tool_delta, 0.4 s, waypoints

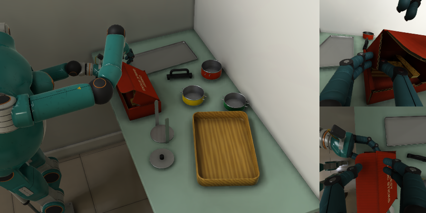R -202 1170 1431, -4 92 38, 93 -11 34, 46, tips 0 -32 146, 12 31 147, -12 31 147. L -197 1271 1480, 98 18 9, 11 -12 -99, 0, tips 0 9 146, 12 -6 147, -12 -8 146. Base. Camera 2151, -2 71 70, 100 2 0

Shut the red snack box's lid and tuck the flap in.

R491501530496500498501t500500500i500500500m500501500 L500500500500500500500t500487493i500505498m500508497 B500500500
